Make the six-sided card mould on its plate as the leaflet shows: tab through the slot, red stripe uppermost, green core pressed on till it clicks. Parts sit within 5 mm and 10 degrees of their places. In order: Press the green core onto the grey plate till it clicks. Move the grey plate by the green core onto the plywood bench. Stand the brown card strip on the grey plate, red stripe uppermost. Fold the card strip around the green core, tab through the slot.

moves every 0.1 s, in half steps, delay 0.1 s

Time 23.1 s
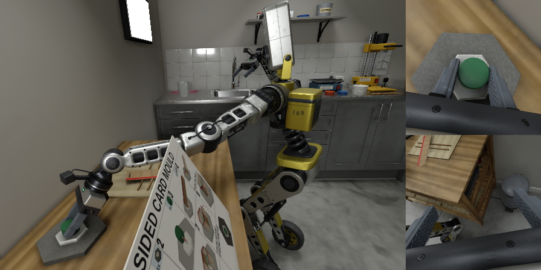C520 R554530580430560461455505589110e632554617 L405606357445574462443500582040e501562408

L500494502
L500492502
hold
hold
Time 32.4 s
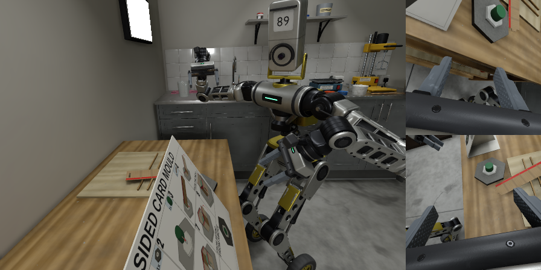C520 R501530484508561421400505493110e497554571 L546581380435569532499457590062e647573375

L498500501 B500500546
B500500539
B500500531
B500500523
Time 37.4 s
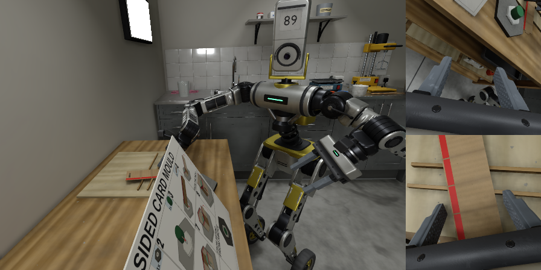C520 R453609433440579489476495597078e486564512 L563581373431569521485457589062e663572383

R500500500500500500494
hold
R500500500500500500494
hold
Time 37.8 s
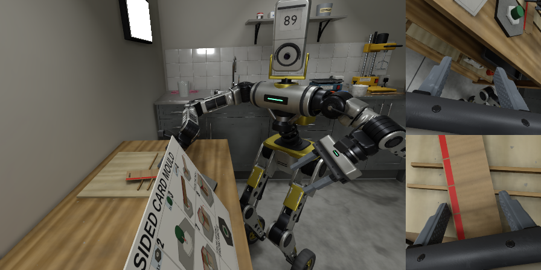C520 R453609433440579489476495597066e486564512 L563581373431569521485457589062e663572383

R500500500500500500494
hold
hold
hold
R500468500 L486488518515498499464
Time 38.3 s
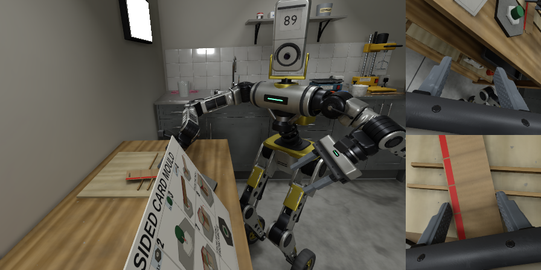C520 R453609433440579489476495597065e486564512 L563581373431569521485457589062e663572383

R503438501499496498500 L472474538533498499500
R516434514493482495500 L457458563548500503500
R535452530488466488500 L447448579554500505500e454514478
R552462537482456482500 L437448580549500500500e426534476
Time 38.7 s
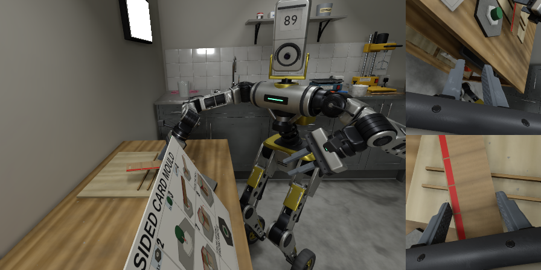C520 R458596437448581474460503591065e483560521 L553572387430556544485429569026e657571378

R568464538480452477500 L427454569544498494500e407534474
R583458533479454470500 L417462558539496483500e388522472
R594448528481458465500 L408466554535496476500
R603438519482464458500 L397472548533494468500
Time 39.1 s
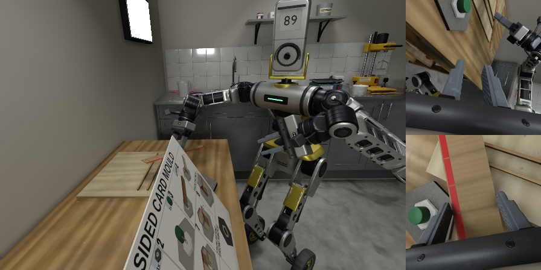C520 R473587444473583452438524575065e483558540 L538565399435551556475416549026e634576373

R610430511485470452500 L390480545532492460500
R612422501489474450500 L388488544527490456500
R610418493491478449504 L389494541525490456500
R599428485491482455500 L402500537522490463500
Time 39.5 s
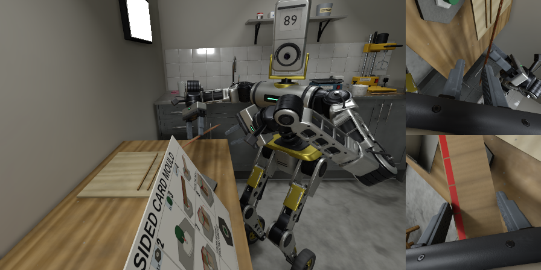C520 R496571444512581442439552560065e483556542 L514562408448557564447420529026e603570373

R582444482490484465500 L423504533519492471500
R551468486492490479500 L454504520512494483500
R520488495
R505498497 L497502499
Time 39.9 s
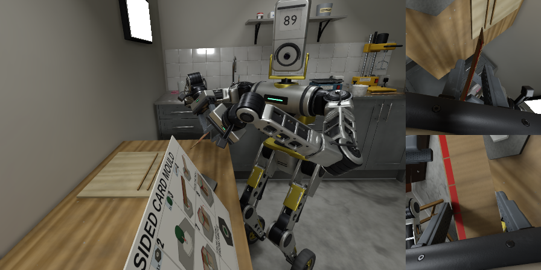C520 R507564442529574440445564553065e483556539 L503562413455558567435427520026e591567377

hold
hold
hold
L488506512499500498500
L477512525
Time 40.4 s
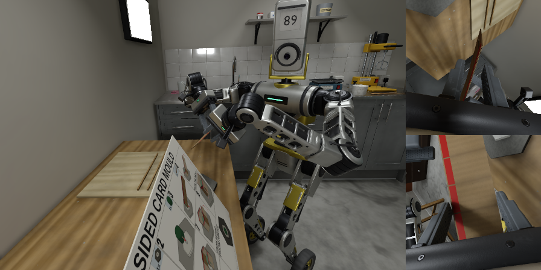C520 R507564442529574440444564553065e483556539 L502563414454558567435427520026e590567377

L476516528499502498500
L484516521
L493510512
hold
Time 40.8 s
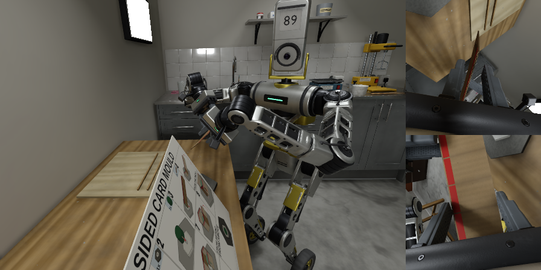C520 R507564442529574440445564553065e483556539 L499566418455559567434427521026e587567380

L500500500
hold
L500500500500500500474
hold
hold
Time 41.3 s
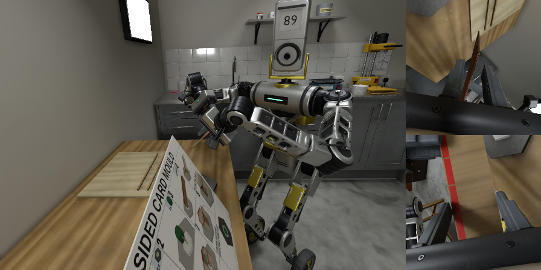C520 R507564442529574440445564553065e483556539 L499566419455559567435427520003e587568380

hold
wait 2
R500500500500500500523
hold
hold
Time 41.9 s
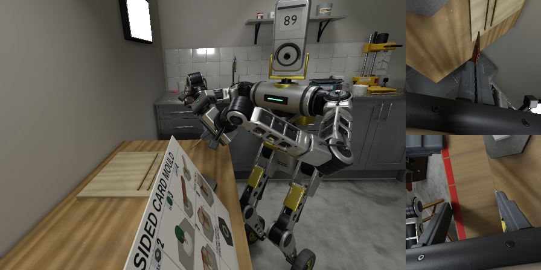C520 R507564442529574440444564553088e483556539 L499566419455559567434427521001e587567380

hold
hold
hold
R486478512
R471458523503502496500 L500502500501498497500
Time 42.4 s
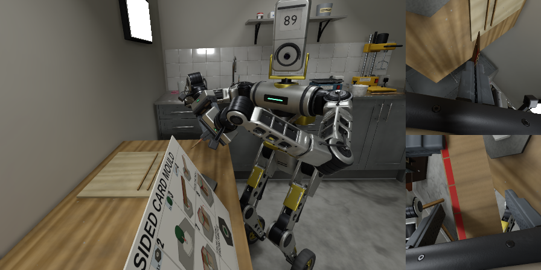C520 R506562443529574440444564553088e483555539 L499566419455559567435427520001e587567380

R468452520512512488500 L504504500498492487500
R474464511524524477500 L510510497497486475500
R483484497534536470500 L517520498495480462500
R488506488541546469500 L521532498494474452500
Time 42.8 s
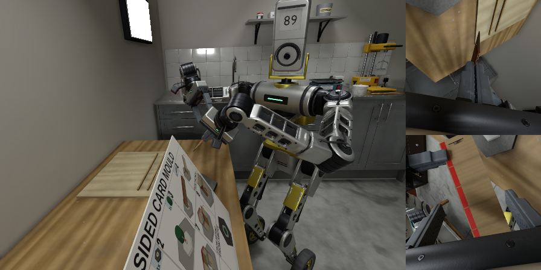C520 R501555445532579447464562570088e482549536 L501568418460568562422440515001e586565379

R487520486544552472500 L528538498492470446500
R485528487544554476500 L531544496489466445500e488486503
R482536491542556482500 L534546492485462447500e492486502
R479542493541558489500 L535546490485456452500e499490498
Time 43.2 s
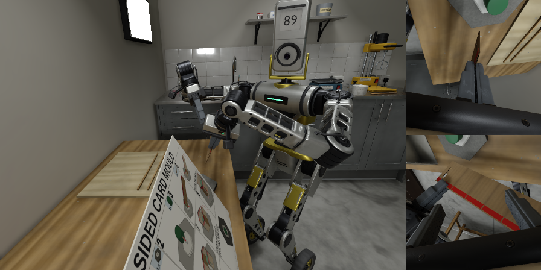C520 R497561443529588462506538592088e481545528 L507577418476585548403475496001e584561379

R473548495541558493500 L538542482484450459500
R470554499538560497500 L538542473482444464500
R466562503537562502500 L538538464482440473500
R466568508534562506500 L535536458481438480500
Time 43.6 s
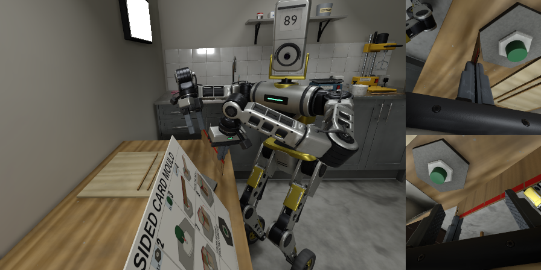C520 R490574443516597481553508584088e482544522 L516587411484595526412498453001e588560377

R469568510528554507500 L532534456483446484500
R475562512522544505500e501502497 L525530459487458486500
R484538508512526503500e500502500 L513518476492476493500
L505506491
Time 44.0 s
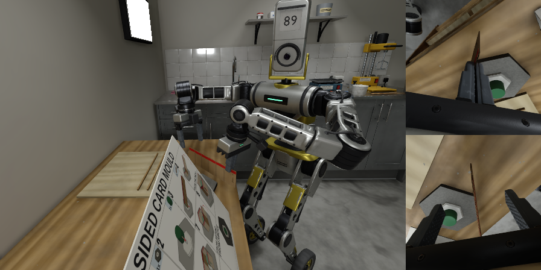C520 R486584444510599490573500568088e482544520 L520592404486598515426500433001e593560374

R500500500 L500500500500498500500
L500500500
hold
hold
hold
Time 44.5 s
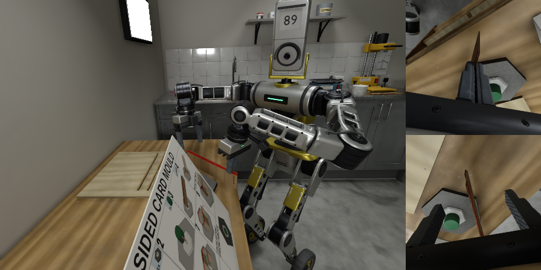C520 R486584444509599490573500568088e482545520 L520592404486598515427500432001e593560374

R496518497500502500460
R492536493500504500460
R495540494500502500460
R500530496498500501478
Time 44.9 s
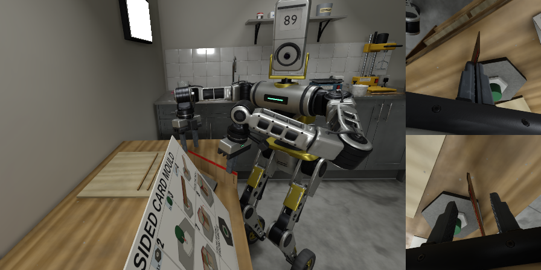C520 R485591443509599490574500567026e482547520 L520592404486598515427500432001e593560374

R502516499
R500506500
hold
hold
R500500500500500500474
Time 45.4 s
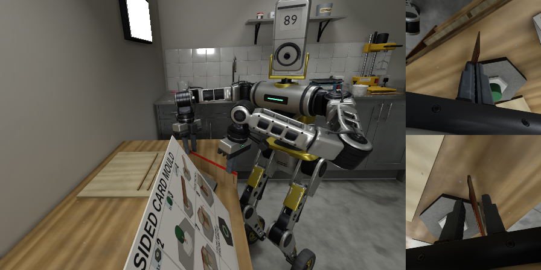C520 R485592443509599489574501567026e482548520 L520592404486598515427500432001e593560374

hold
hold
hold
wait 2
R489502492501480502500 L494504496499514498500
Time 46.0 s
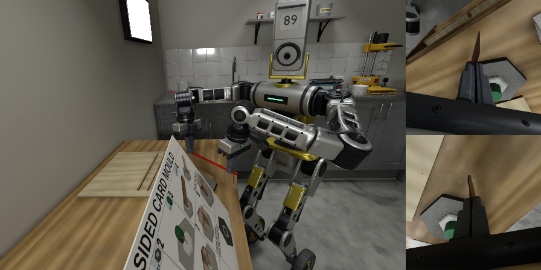C520 R485592443509599489574501567001e482548520 L520592404486598515427500432001e593560374

R481506485504460503500 L487506495499528498500
R477508480504454503500 L484508494496532497500
R479508479503452505500 L484508494495532498500
R481508478504452507500 L484506494494530496500
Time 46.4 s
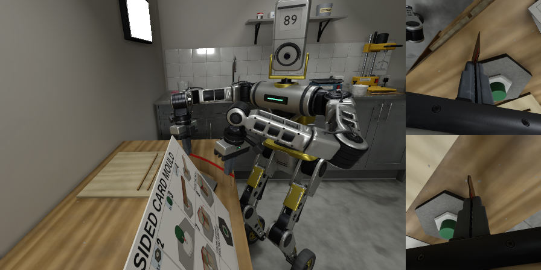C520 R481594439510599494550501587001e483548514 L517593403490598516414500449001e589559376

R481508478504452509500 L484506494494530496500
R481506476504454509500 L486504494494528496500
R481506476503454512500 L487504495491528495500
R484504477503454512500 L487504495489528496500
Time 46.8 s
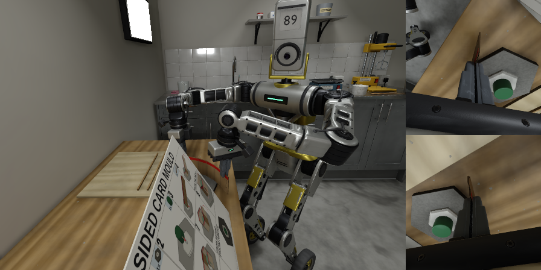C520 R477595434506600498517501598001e485547506 L514595402495599513405500469001e585558378

R486504476502454513508 L486504498489526496500
R486504476502454513500 L488502497489524496508
R488504475500454513500 L488502497489524496500
R489500474498454514500 L488500497488522497500
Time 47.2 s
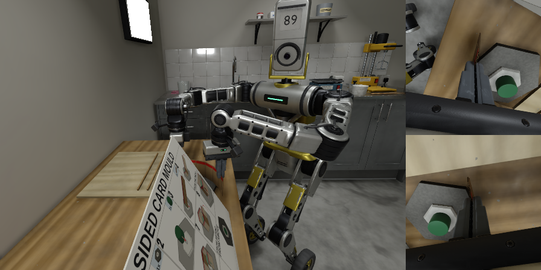C520 R474596430500600500487500599002e487546500 L511595401498600508401500485002e580556381

R489500474496454515500 L487498500486522498500
R489500474494456519500 L488500499484520499500
R491502473492458520500 L488500499482518500500
R492500475490458520500 L490500498480516501500
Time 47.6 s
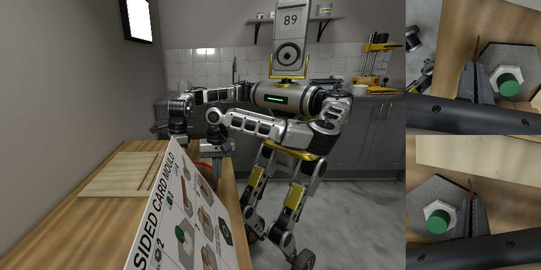C520 R472596423487599493452500588002e487546499 L508595401500600496400500502002e576553383

R492500475487458520500 L488500499480516501500
R493500477485458519500 L490500498480514501500
R497502475484458517500 L490500498481516503500
R498502474485458514500 L490500498481518503500
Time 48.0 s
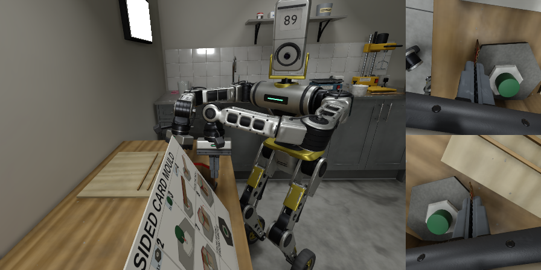C520 R471596418479595478427500569002e486547503 L506595401498598482401500514002e574551385

R499502476486456512500 L488502497484520503500
R502502477488454508500 L487502495488524503500
R502500477489454505500 L484500494490530503500
R504500476489454505500 L484500494487534504500
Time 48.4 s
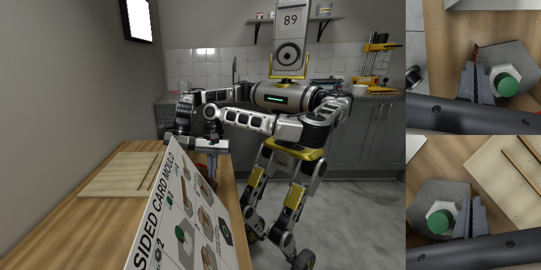C520 R471596414482592465411500545002e485549505 L504595400493596475404500528002e574550386

R507500479487454504500 L484500494482538509500
R509502482484456503500 L484500494478538513500
R509502482484456503500 L482500495476538514500
R512502483483454502500 L480500496478536515500
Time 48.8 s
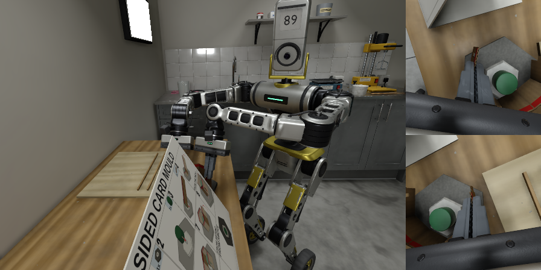C520 R473596410494587452401500513002e485552508 L500595399478591465415500553002e576549384

R514500484484454499500 L480500496483536515500
R517500485486454498500 L479500499486534516500
R520500486486454498500 L479500499487532515500
R521500488489454496500 L480500501490530512500
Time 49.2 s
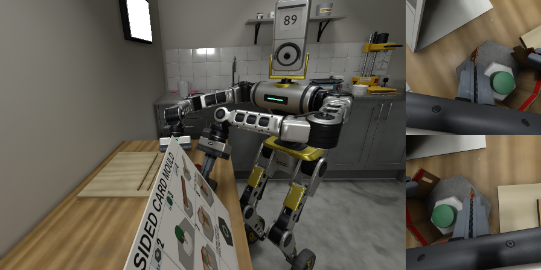C520 R476596406512582443402500480002e485557507 L496595399459583462432500573002e580550381

R522500491492454497500 L479500503494530510500
R523500493495454498500 L477500507496532506500
R522500496497460499500 L477500507499530503500
R514500497500474500500 L485498505501518502500
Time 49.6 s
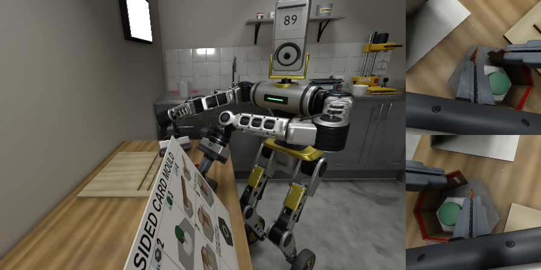C520 R481596405533578448416500446002e488558501 L491595400447579471452501588002e582550379

hold
hold
hold
hold
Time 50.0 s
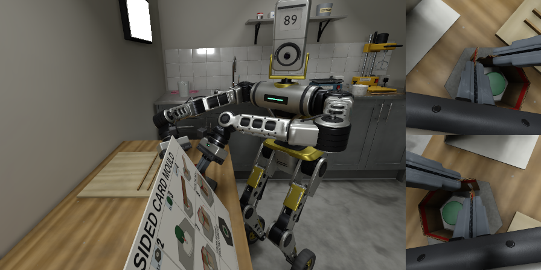C520 R482596404535579449418500443002e488558499 L490595400446579472454500589002e582550379

hold
R500502500
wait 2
R502502499500498500500 L496500502500504500500
R504502498500494500500 L493500504500508500500
R504502498 L495500504501512502500
R502502499500496500500 L497498504499516503500
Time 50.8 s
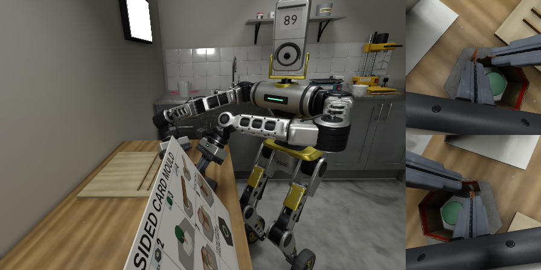C520 R482596404537579450420500441002e489558498 L490595401445580474458500591002e583550379

R502502499500496500500 L499498503499518503500
R502502499500496500500 L497498504501518502500
R500500500500496500500 L497498504501516502500
R501500502500494500500 L499498503500516500500
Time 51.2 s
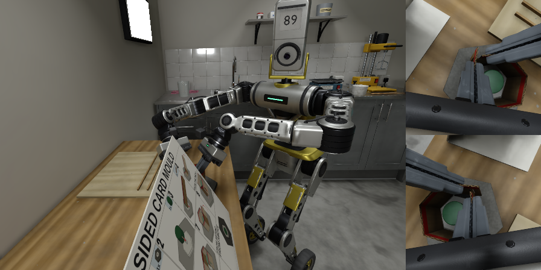C520 R482596404538579451421500439002e489558497 L489595402442579481470500595002e585551377

R503502501500492500500 L500498504500516500500
R503502501500492500500 L500500504500516500500
R502504499 L501502502501510502500
R502506499 L500502500501504502500
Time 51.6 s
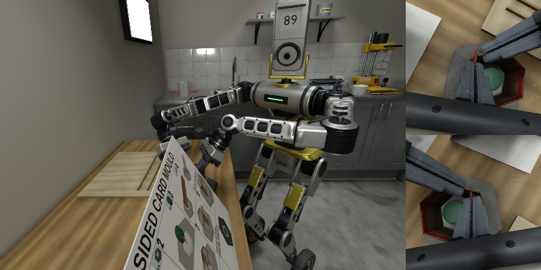C520 R483596404540579453424500435002e490558496 L489595402440579488480500598002e586551376

L500502500500502500500
hold
hold
R500502500500498500510 L501500502500500500510
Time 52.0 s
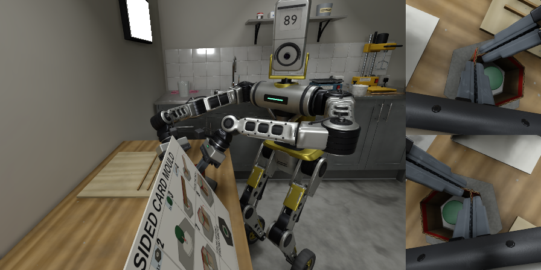C520 R483596404540579453424500435002e490558496 L489595402440579488481500598001e587551376

R500502500500498500508 L501500502500502500508
hold
L500500500500500500500
hold
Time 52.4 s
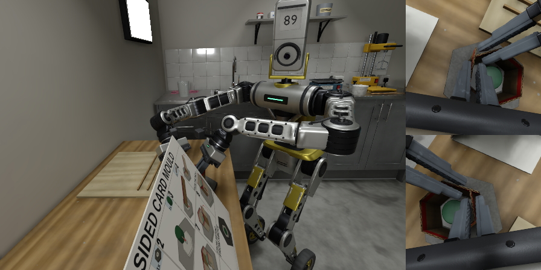C520 R483596404540579453425500434009e490558496 L489595403440579489482500598009e587551376

hold
hold
hold
R500498500
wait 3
R495486504 L506486499
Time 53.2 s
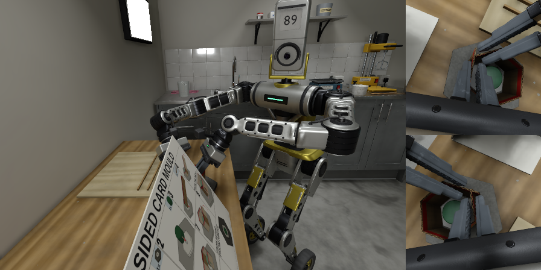C520 R483596404540579453425500434009e490558496 L489595403440579489482500598009e586551376

R494472510 L512472501
R492464511 L514464502
R491468509 L512468503
R494480505 L507482501
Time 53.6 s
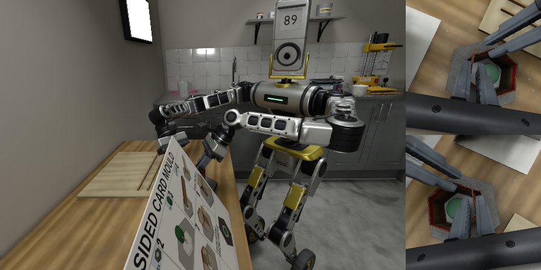C520 R481589406540579453425500434009e489555497 L492588403440579488481500598009e588548375

L503494501
hold
hold
R492466511500500500540 L514466502500500500540
R482432522500500500540 L527432505500500500540
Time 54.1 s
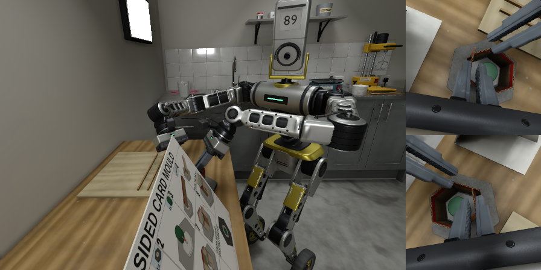C520 R481589407541579454425500434012e488553498 L492588403440579489482500598009e589547375

R477416527500500500523 L532416507500500500539e521452492
R480430523e495462507 L530428507
R489458514 L517458503
L505484502
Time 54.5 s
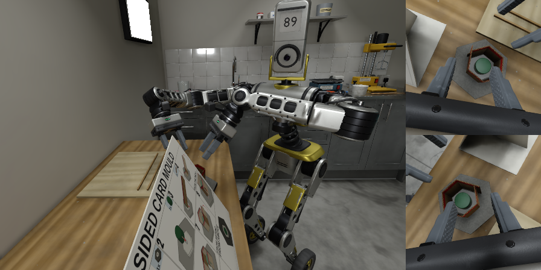C520 R476573412540579453424500434050e487545499 L499572404440579489482500598050e593538373

R500502500
hold
hold
hold
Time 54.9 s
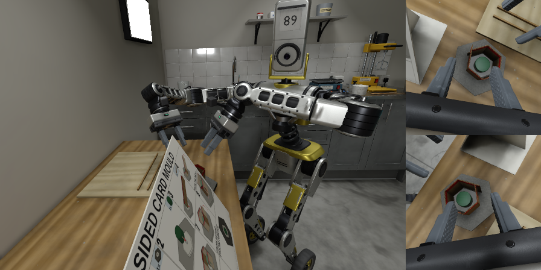C520 R476572412541579454425500434050e487546499 L499571404440579489482500598050e593538373

hold
hold
hold
hold
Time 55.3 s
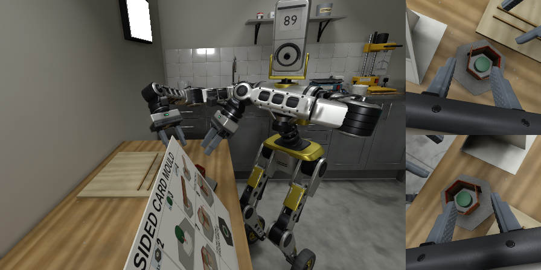C520 R476572412541579453425500434050e487546499 L499571404440579489482500598050e593538373

hold
hold
hold
hold
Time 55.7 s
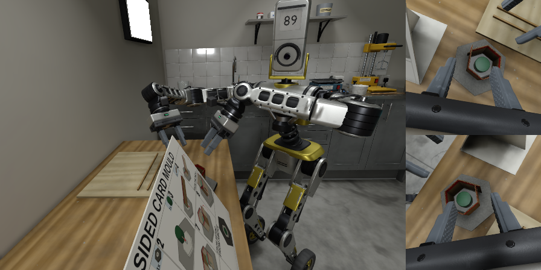C520 R476572412541579453425500434050e487546499 L499571404440579489482500598050e593538373

done
